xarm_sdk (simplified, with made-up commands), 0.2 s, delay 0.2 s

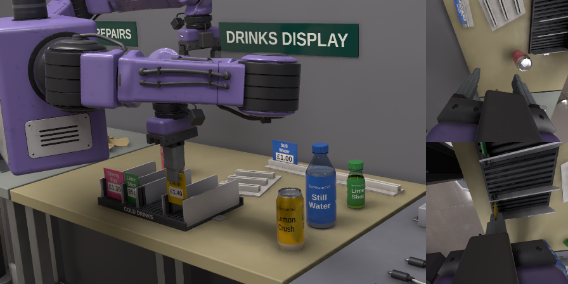R 282 -68 106, 0 0 -100, 92 39 -1, 2. L 490 246 243, 1 0 -100, -100 -7 -1, 73. Base. Camera -150 -1230 494, 39 88 -25, 91 -42 -6
right.set_servo_cartesian([282.0, -68.1, 106.3, -179.7, 0.1, 112.9])
right.set_gripper_position(16)
left.set_servo_cartesian([489.9, 246.4, 242.7, -179.5, 0.1, -85.9])
left.set_gripper_position(659)
base.move(0.0, 0.0, 0.0)

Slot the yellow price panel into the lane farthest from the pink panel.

right.set_servo_cartesian([282.2, -68.3, 78.5, -179.8, 0.0, 112.9])
right.set_gripper_position(0)
left.set_servo_cartesian([489.9, 246.2, 242.8, -179.5, 0.1, -85.9])
